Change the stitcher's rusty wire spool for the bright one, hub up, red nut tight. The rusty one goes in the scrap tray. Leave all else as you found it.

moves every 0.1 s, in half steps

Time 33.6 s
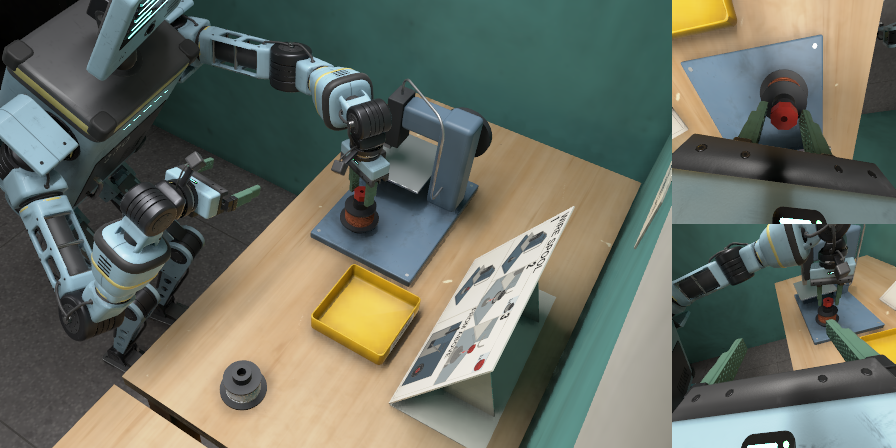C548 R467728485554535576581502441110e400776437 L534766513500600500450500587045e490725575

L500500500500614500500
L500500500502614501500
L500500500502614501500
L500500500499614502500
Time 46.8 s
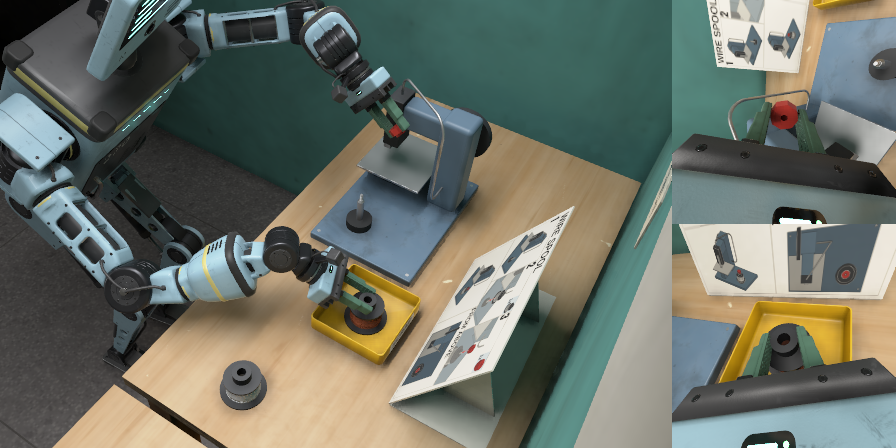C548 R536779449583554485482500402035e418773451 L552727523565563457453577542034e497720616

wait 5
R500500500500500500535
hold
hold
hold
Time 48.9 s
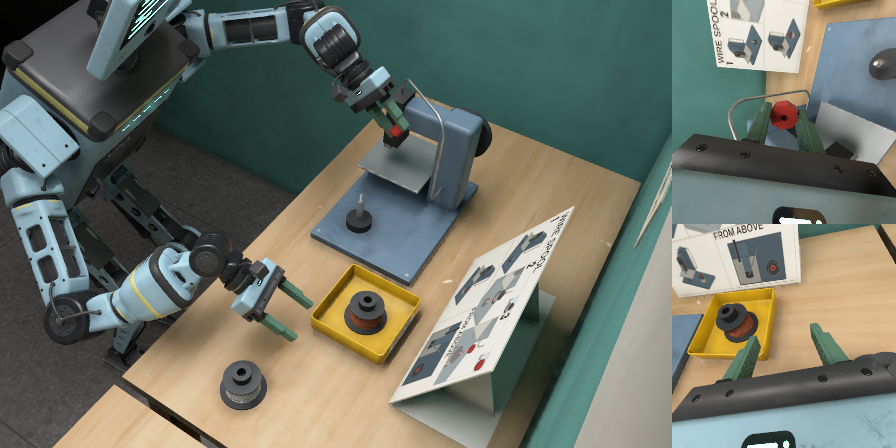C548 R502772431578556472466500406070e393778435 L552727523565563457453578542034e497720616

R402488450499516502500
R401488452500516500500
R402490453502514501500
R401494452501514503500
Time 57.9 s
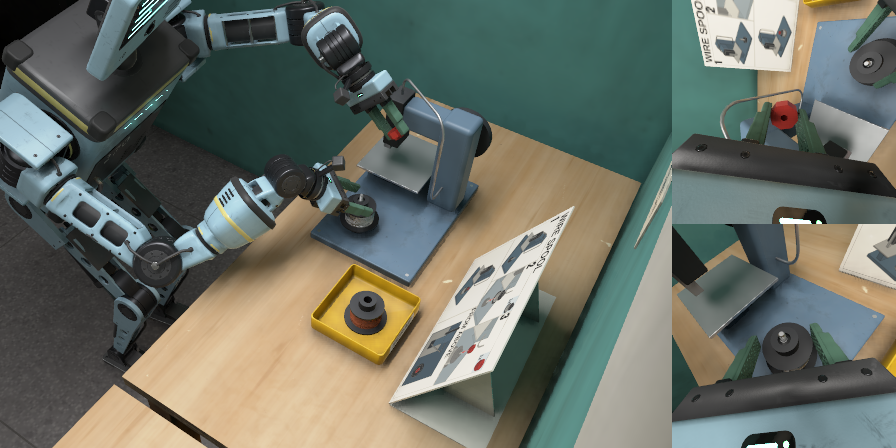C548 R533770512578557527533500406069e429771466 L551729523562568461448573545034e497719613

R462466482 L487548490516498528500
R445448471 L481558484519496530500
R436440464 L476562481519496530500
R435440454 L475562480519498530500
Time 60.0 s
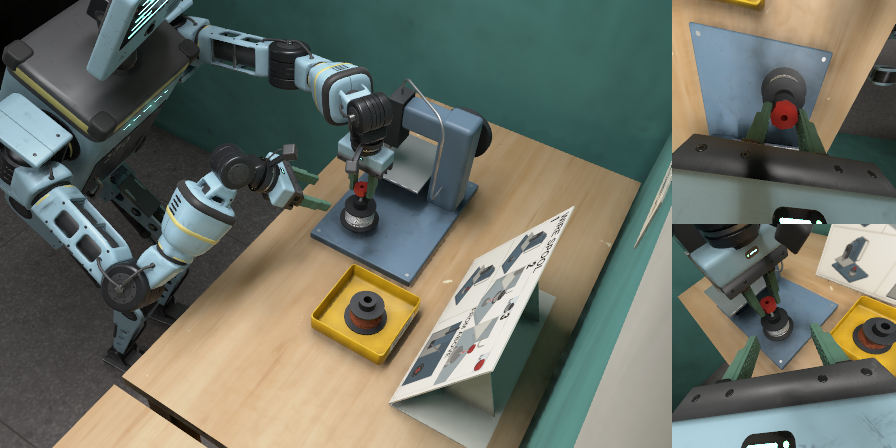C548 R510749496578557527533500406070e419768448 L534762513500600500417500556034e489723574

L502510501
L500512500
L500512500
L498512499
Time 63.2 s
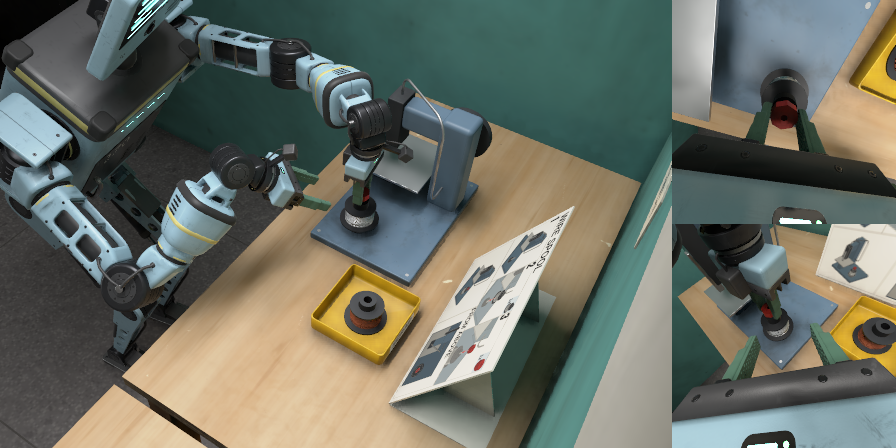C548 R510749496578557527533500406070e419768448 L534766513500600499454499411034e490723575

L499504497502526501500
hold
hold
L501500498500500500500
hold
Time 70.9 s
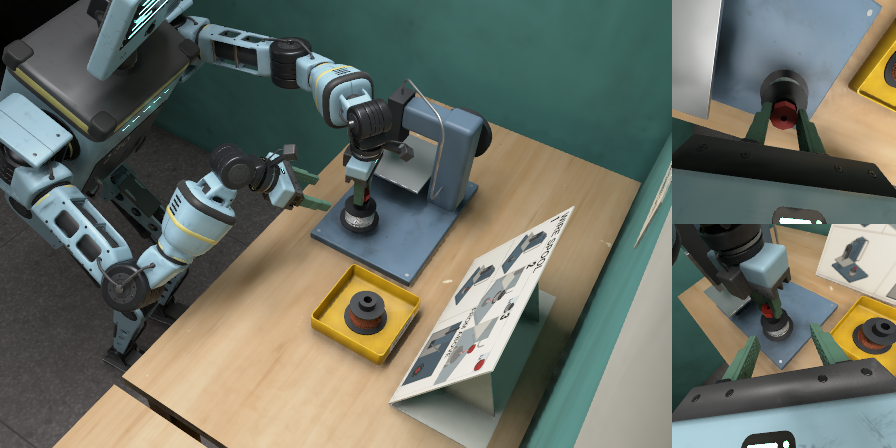C548 R510749496578557527533500406070e419768448 L534766513501600499464499407035e490723576

hold
L498500499502502501500
hold
hold
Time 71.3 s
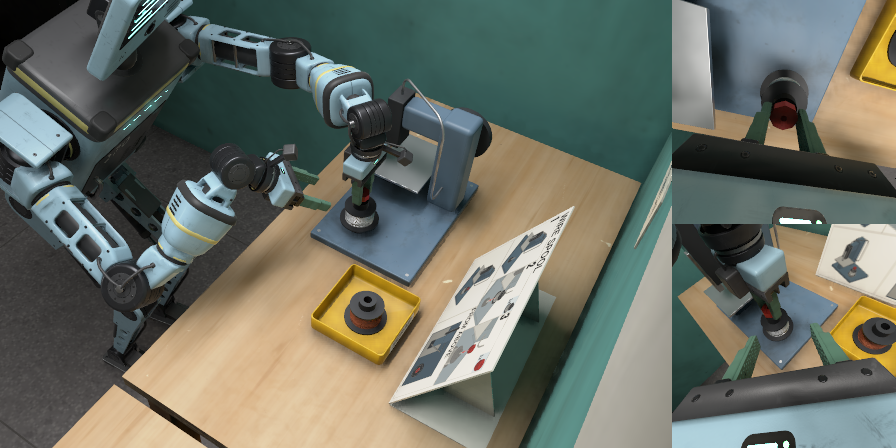C548 R510749496578557527533500406070e419768448 L534766513500600499449500414035e490723575

L498500499502500501510
hold
hold
L499500502
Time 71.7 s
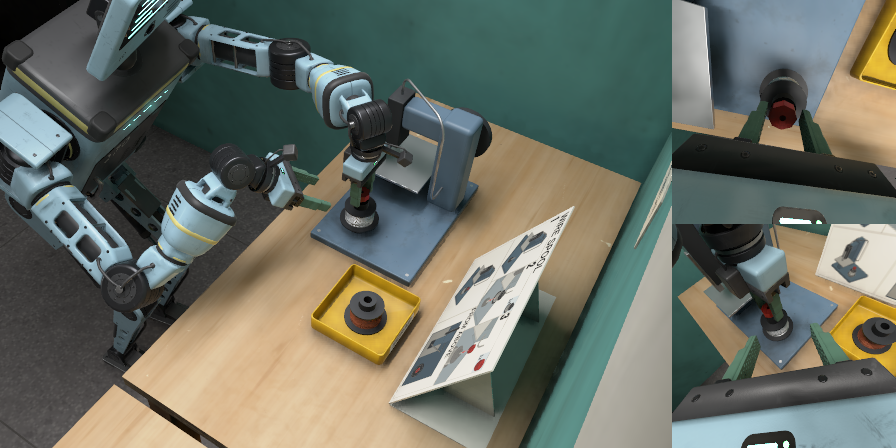C548 R510749496578557527533500406070e419768448 L534766513500600500449500414045e489723575

L499500502500484500500
L500500500500442500500
L500500500501404498500
L500500500501388498500
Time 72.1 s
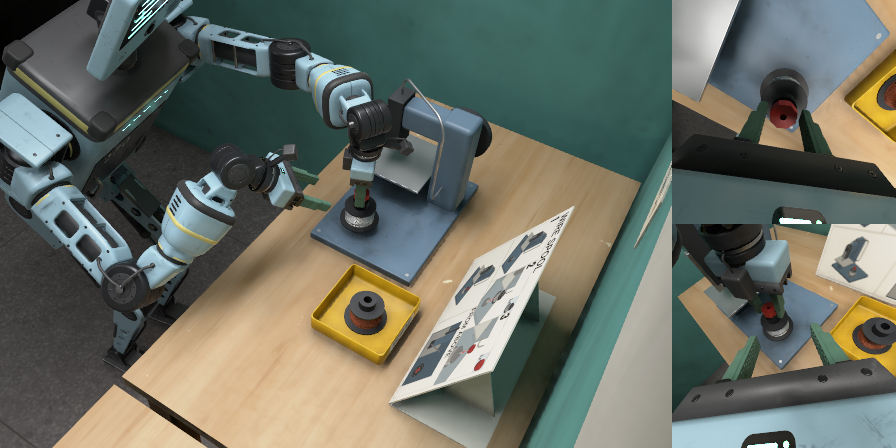C548 R510749496578557527533500406070e419768448 L534766513500600500496500400045e489723575

L500500500500386500500
L500500500498386499500
L500500500501386498500
L502500501501384498500
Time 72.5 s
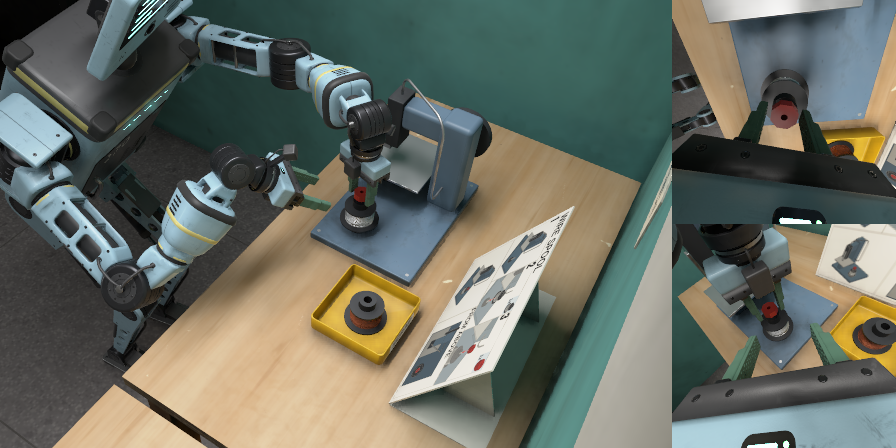C548 R510749496578557527533500406070e419768448 L534766513500600500573500432045e489723575

L500500500500386500500
L500500500498386499500
L500500500499386497500
L500500500501386498500
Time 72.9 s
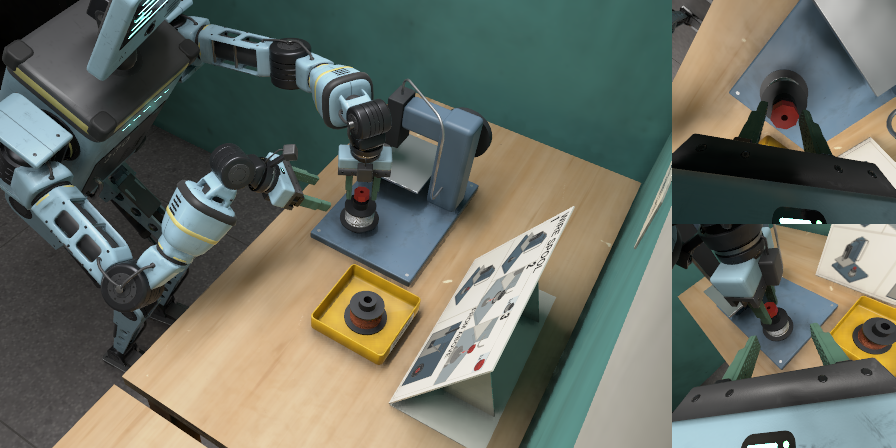C548 R510749496578557527533500406070e419768448 L534766513501600500599499510045e490723575

L500500500500386500500
L500500500500386500500
L500500500500386500500
L498500499499386497500
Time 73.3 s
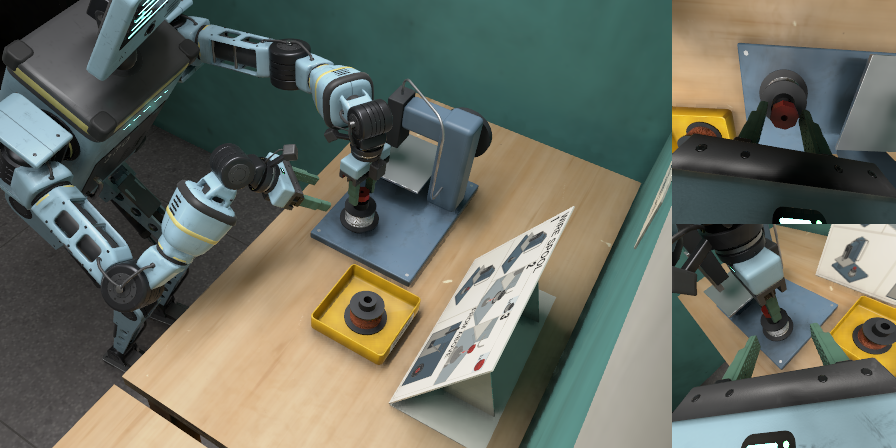C548 R510749496578557527533500406070e419768448 L534766513500600500566500575045e489723575

L498500499501386498500
L500500500500386500500
L500500500500386500500
L502500501501384498500
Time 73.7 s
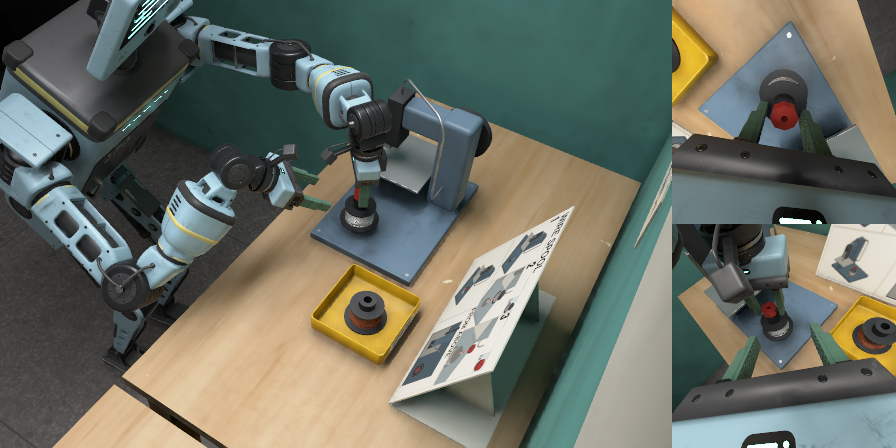C548 R510749496578557527533500406070e419768448 L534766513500600500476500597045e489723575

L500500500501386498500
L500500500500386500500
L500500500500386500500
L500500500501386498500e499510497
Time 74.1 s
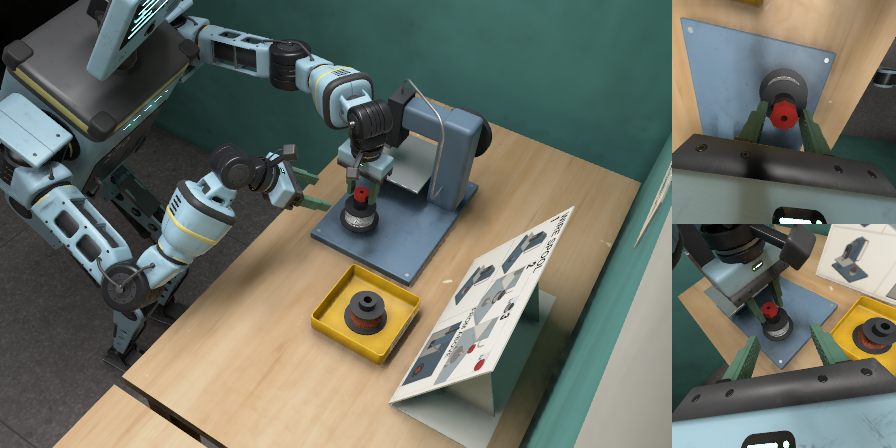C548 R510749496578557527533500406070e419768448 L534766513500600500411500545045e489723575

L500500500501386498500
L500502500500394500500
L500500500500432500500
hold
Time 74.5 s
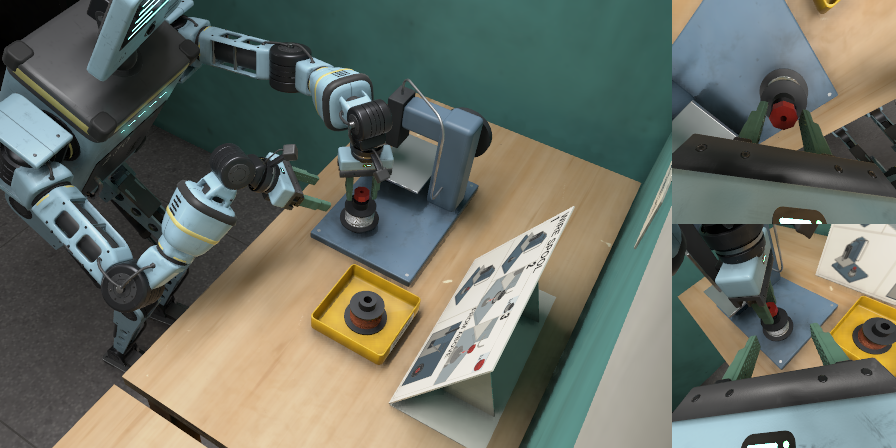C548 R510749496578557527533500406070e419768448 L534766513500600500401500485045e489725574

hold
hold
L500500500500500500460
L500500500500500500460
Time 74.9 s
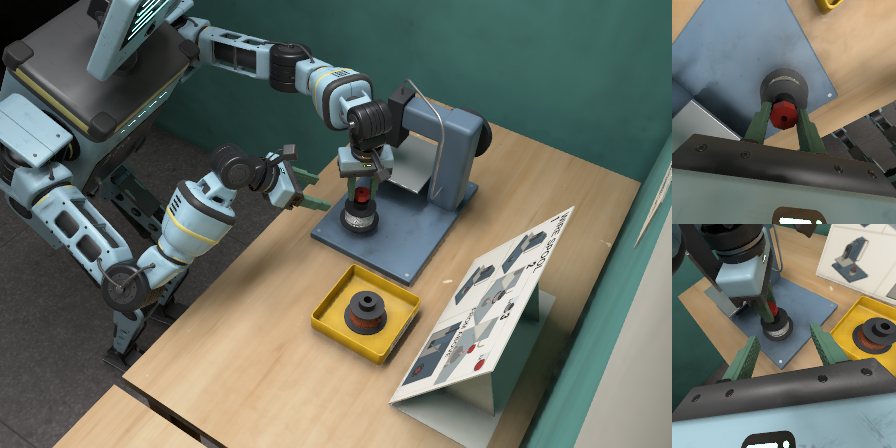C548 R510749496578557527533500406070e419768448 L534766513500600500401500485036e489725574

L498500499500500500464
hold
L500500500500526500500
L500500500500572500500
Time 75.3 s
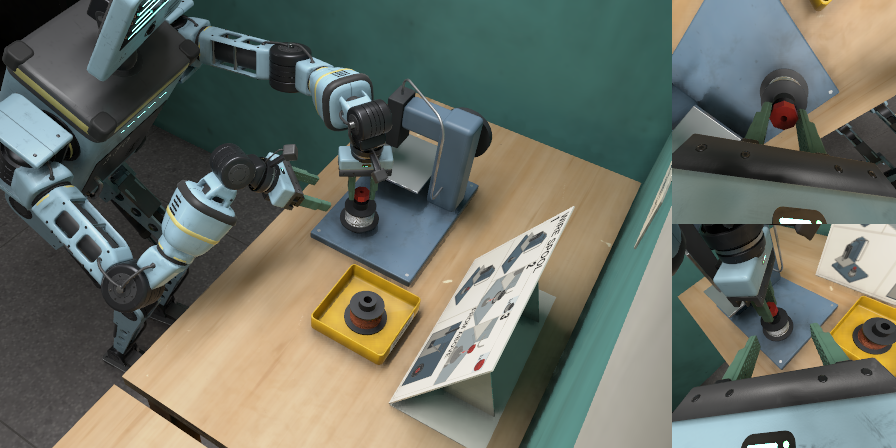C548 R510749496578557527533500406070e419768448 L534766513500600500400500500035e489725574

L500500500499604502500
L500500500499614502500
L500500500499614502500
L500500500499614502500
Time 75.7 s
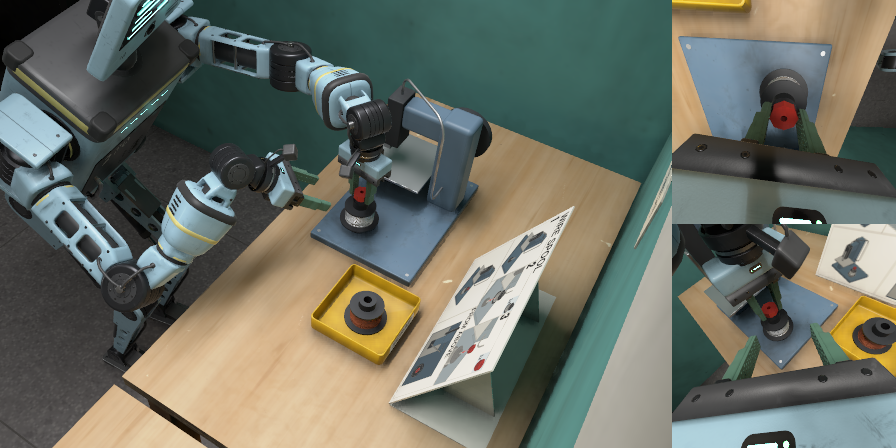C548 R510749496578557527533500406070e419768448 L534766513501600500426500567035e489724575

L500500500499614502500
L500500500501614503500
L500500500501614503500
L500500500502614501500
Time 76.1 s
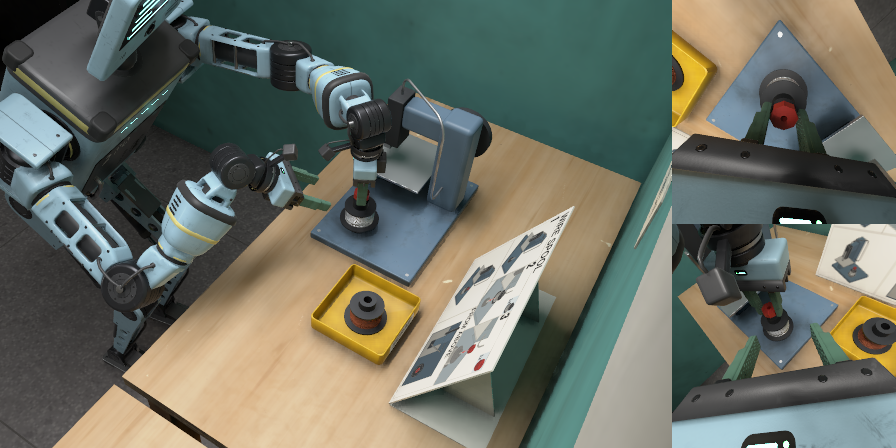C548 R510749496578557527533500406070e419768448 L534766513500600500512500599035e490724575

L501500498502614501500
L501500498502614501500
L501500498500614500500
L499500497500616500500
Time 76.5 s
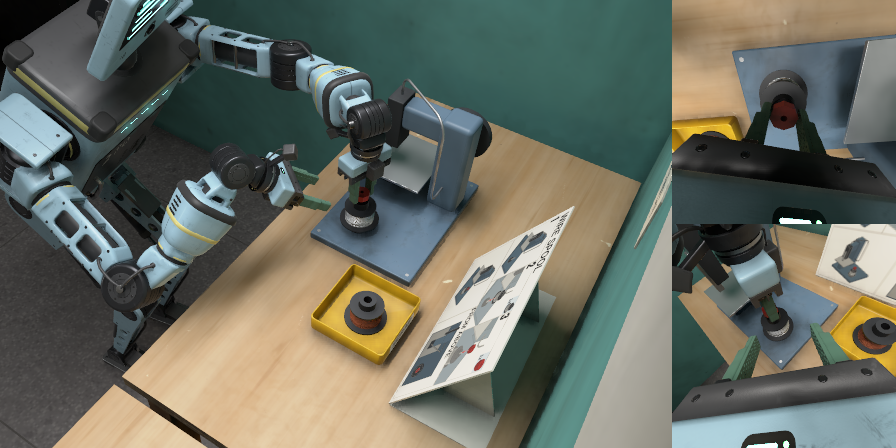C548 R510749496578557527533500406070e419768448 L534766514500600500583500556035e490724575

L499500497500616500500
L499500497500614500500
L499500497502614501500
L499500497501614503500
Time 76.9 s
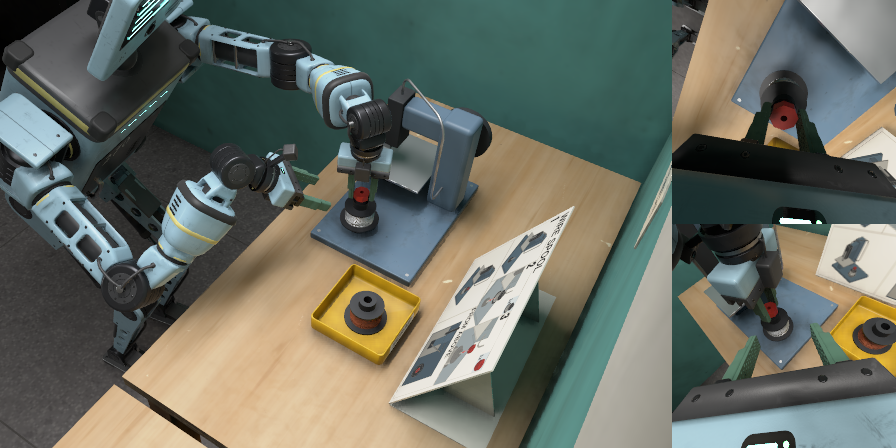C548 R510749496578557527533500406070e419768448 L534766514501600500597499475035e490724575

L499500497501616503500
L499500497501616503500
L497500498501614503500
L497500498501614503500
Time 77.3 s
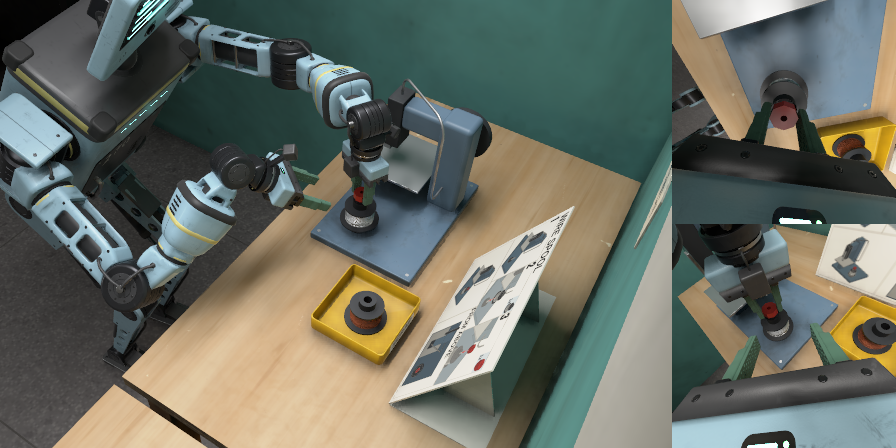C548 R510749496578557527533500406070e419768448 L534766513501600500544499410035e490723576

L497500498501616503500
L497500498501616503500
L497500498502614501500
L497500498502596501500
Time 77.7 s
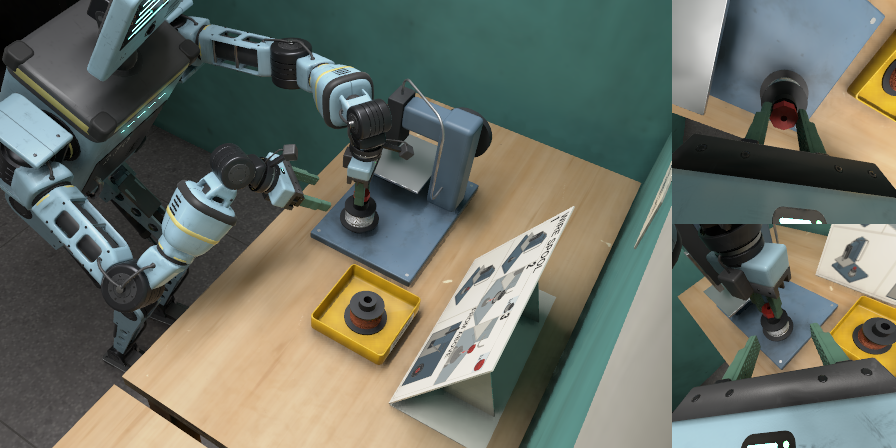C548 R510749496578557527533500406070e419768448 L534766513501600499463499407035e490723576

L498500499502554501500
hold
hold
L497500501502500501510
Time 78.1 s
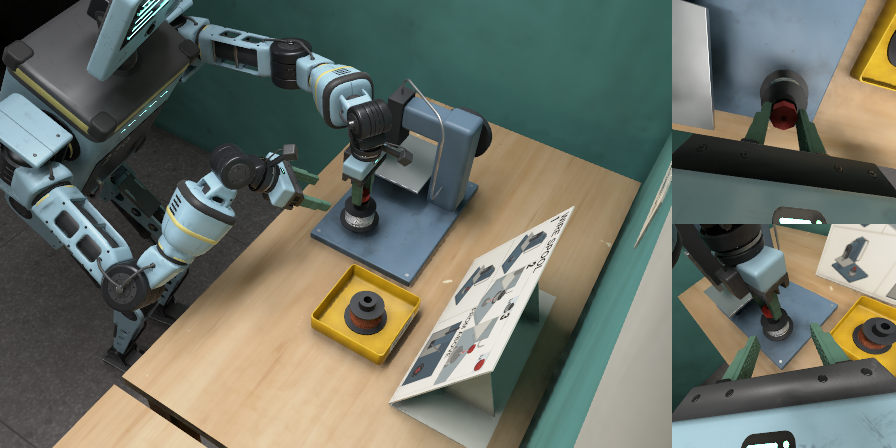C548 R510749496578557527533500406070e419768448 L534766513501600499449499414035e490723576

L497500501502500501509
hold
L500500500
L500500500502496501500
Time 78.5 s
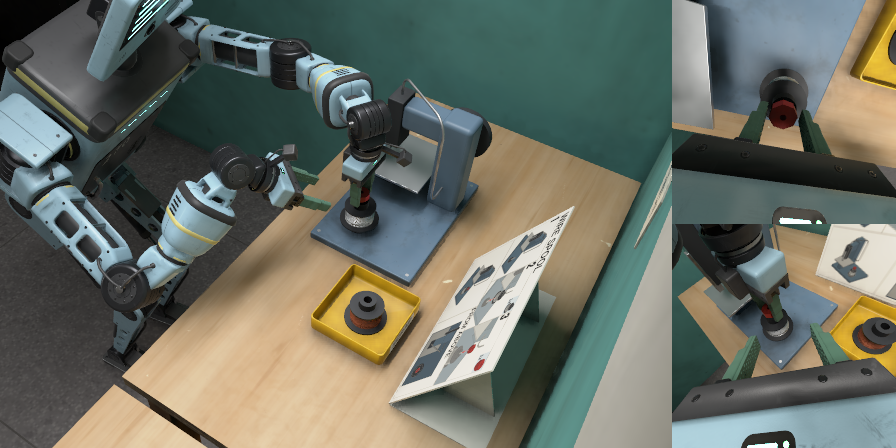C548 R510749496578557527533500406070e419768448 L534767513500600499449500414044e490723575

L500500500500460500500
L500500500501416498500
L502500501501392498500
L500500500500386500500
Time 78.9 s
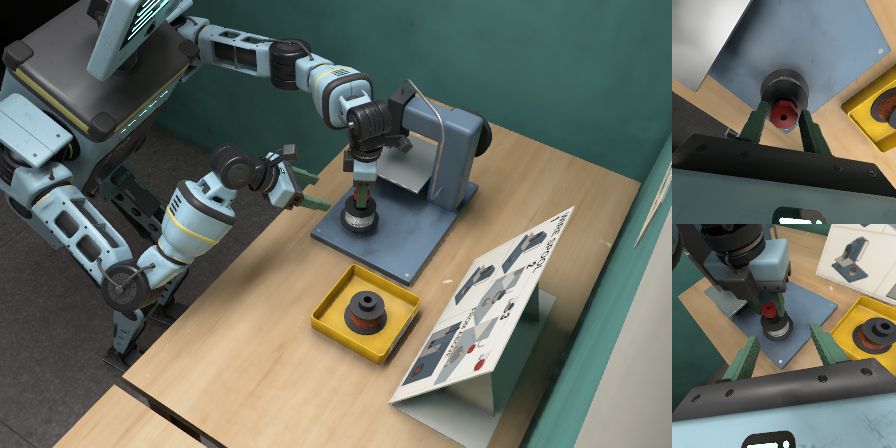C548 R510749496578557527533500406070e419768448 L534766513500600500509500400044e489723575

L500500500500386500500
L500500500500386500500
L500500500499386497500
L500500500499386497500
